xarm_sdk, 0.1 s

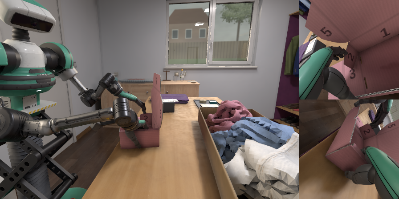R 586 -105 817, 27 15 -95, -18 98 10, 7, tips 14 47 123, 21 68 124, 4 70 124, -12 71 121, -29 72 109. L 509 130 870, 7 4 -100, -90 -43 -8, 96, tips 15 20 118, 22 -114 120, 4 -115 121, -13 -114 117, -28 -111 97. Base. Camera 709 -684 1131, -13 97 -21, 99 13 -1
right.set_servo_cartesian([585.8, -104.9, 816.9, 173.9, 17.0, -171.4])
right.set_gripper_position(62)
right.move_thumb(14.1, 47.3, 123.4)
right.move_index(21.2, 68.4, 124.3)
right.move_middle(3.6, 70.2, 124.4)
right.move_ring(-12.4, 70.9, 121.2)
right.move_little(-29.0, 71.7, 109.3)
left.set_servo_cartesian([508.8, 129.6, 870.0, -175.3, 0.0, -64.2])
left.set_gripper_position(850)
left.move_thumb(14.7, 20.0, 118.2)
left.move_index(22.0, -113.7, 119.6)
left.move_middle(4.4, -114.6, 120.9)
left.move_ring(-12.6, -114.4, 117.5)
left.move_little(-28.0, -111.4, 97.3)
base.move(0.0, 0.0, 0.0)

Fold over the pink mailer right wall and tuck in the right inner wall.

right.set_servo_cartesian([585.8, -104.2, 803.5, 172.7, 22.9, -172.4])
right.set_gripper_position(0)
right.move_thumb(16.3, 61.5, 117.9)
right.move_index(21.2, 64.5, 123.5)
right.move_middle(3.7, 69.3, 124.5)
right.move_ring(-11.9, 65.9, 119.5)
right.move_little(-27.8, 66.8, 108.9)
left.set_servo_cartesian([507.7, 129.8, 863.5, -177.0, 0.4, -64.1])
left.move_thumb(14.8, 20.2, 118.1)
left.move_index(20.0, -100.9, 124.3)
left.move_middle(4.4, -114.5, 120.9)
left.move_ring(-12.6, -114.6, 117.4)
left.move_little(-27.9, -112.0, 96.4)
base.move(0.0, 0.1, 0.0)
